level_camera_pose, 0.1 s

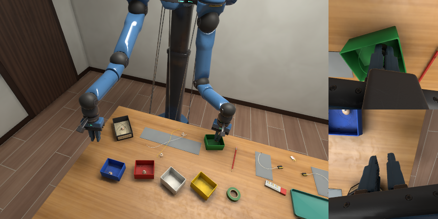R -322 754 566, -4 99 -15, -100 -3 6, 18. L 341 859 663, -1 100 -3, 89 0 -45, 7. Camera 909, 2 69 72, 100 -3 0
R419689391496599485400497506018 L585715416499600497589500455007

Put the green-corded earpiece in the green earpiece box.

R419689392 L585717416500600498598500483005
